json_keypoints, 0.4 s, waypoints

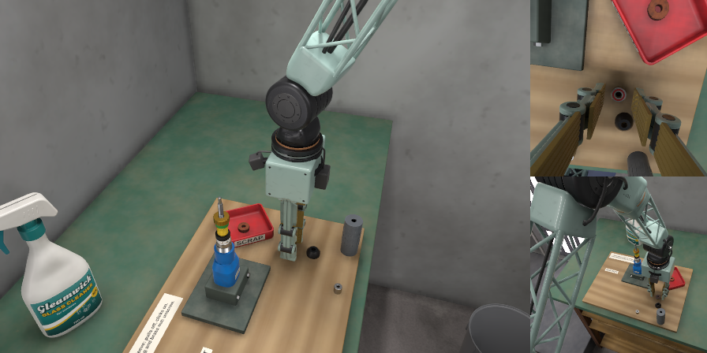R 705 -154 60, 0 0 -100, 0 -100 0, 41. Camera 555 454 727, 25 -74 -62, -95 -32 0
{"arm": {"points": [704.4, -154.1, 179.6, 704.5, -123.4, 59.6, 704.8, -184.4, 59.5]}}

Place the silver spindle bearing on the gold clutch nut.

{"arm": {"points": [704.5, -154.0, 169.6, 704.6, -123.4, 49.6, 704.9, -184.4, 49.5]}}
